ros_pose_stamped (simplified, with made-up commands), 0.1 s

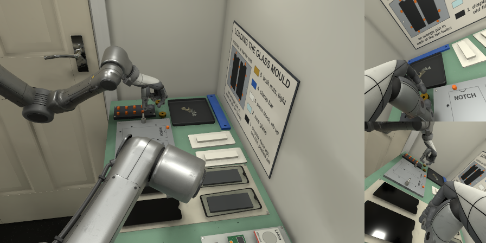R 638 -58 92, 2 12 -99, 17 98 12, 0, tips 22 47 87, 19 51 134, 7 47 80, -11 44 72. L 625 359 58, 8 -5 -100, -93 -36 -6, 6, tips 17 -35 122, 18 -67 124, 7 -47 79, -11 -44 71. Base. Camera 581 -498 611, 14 80 -58, 99 -15 2
right_pose: {position: {x: 0.6383, y: -0.0581, z: 0.0923}, orientation: {x: 0.087, y: 0.994, z: 0.062, w: 0.004}}
right_gripper: {position: 0.0000}
right_thumb: {thumb_x: 0.0224, thumb_y: 0.0473, thumb_z: 0.0867}
right_index: {index_x: 0.0191, index_y: 0.0508, index_z: 0.1343}
right_middle: {middle_x: 0.0066, middle_y: 0.0469, middle_z: 0.0804}
right_ring: {ring_x: -0.0108, ring_y: 0.0437, ring_z: 0.0716}
left_pose: {position: {x: 0.6250, y: 0.3585, z: 0.0575}, orientation: {x: -0.822, y: 0.567, z: -0.049, w: 0.001}}
left_gripper: {position: 0.0060}
left_thumb: {thumb_x: 0.0171, thumb_y: -0.0346, thumb_z: 0.1221}
left_index: {index_x: 0.0182, index_y: -0.0667, index_z: 0.1237}
left_middle: {middle_x: 0.0071, middle_y: -0.0470, middle_z: 0.0794}
left_ring: {ring_x: -0.0111, ring_y: -0.0437, ring_z: 0.0707}
base: {forward: 0.0000, left: 0.0000, turn_left: 0.000}

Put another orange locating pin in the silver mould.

right_pose: {position: {x: 0.6386, y: -0.0584, z: 0.0919}, orientation: {x: 0.087, y: 0.994, z: 0.062, w: 0.004}}
right_gripper: {position: 0.0001}
right_thumb: {thumb_x: 0.0226, thumb_y: 0.0479, thumb_z: 0.0869}
right_index: {index_x: 0.0190, index_y: 0.0518, index_z: 0.1349}
right_middle: {middle_x: 0.0065, middle_y: 0.0467, middle_z: 0.0804}
right_ring: {ring_x: -0.0108, ring_y: 0.0433, ring_z: 0.0717}
left_pose: {position: {x: 0.5959, y: 0.3952, z: 0.0555}, orientation: {x: -0.862, y: 0.504, z: -0.044, w: 0.005}}
left_gripper: {position: 0.0059}
left_thumb: {thumb_x: 0.0166, thumb_y: -0.0351, thumb_z: 0.1222}
left_index: {index_x: 0.0175, index_y: -0.0670, index_z: 0.1236}
left_middle: {middle_x: 0.0070, middle_y: -0.0473, middle_z: 0.0799}
left_ring: {ring_x: -0.0111, ring_y: -0.0437, ring_z: 0.0703}
base: {forward: 0.0001, left: 0.0001, turn_left: 0.000}
